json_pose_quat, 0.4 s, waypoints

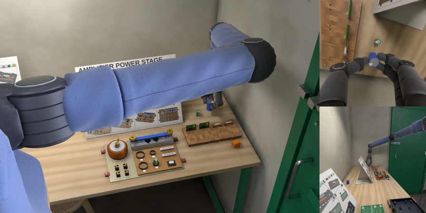R 611 -882 77, 10 0 -99, 99 14 10, 19, tips 0 -21 176, 15 21 178, -15 20 177. Base. Camera -591 -313 1180, 73 -21 -65, -27 -96 -1
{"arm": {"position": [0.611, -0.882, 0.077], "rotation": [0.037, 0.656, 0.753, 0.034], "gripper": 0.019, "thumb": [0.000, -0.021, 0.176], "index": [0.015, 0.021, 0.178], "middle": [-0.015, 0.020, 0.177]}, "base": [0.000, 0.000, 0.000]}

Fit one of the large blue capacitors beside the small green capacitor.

{"arm": {"position": [0.548, -0.778, 0.098], "rotation": [0.032, 0.726, 0.686, 0.028], "gripper": 0.004, "thumb": [0.000, -0.008, 0.171], "index": [0.015, 0.009, 0.174], "middle": [-0.015, 0.011, 0.174]}}
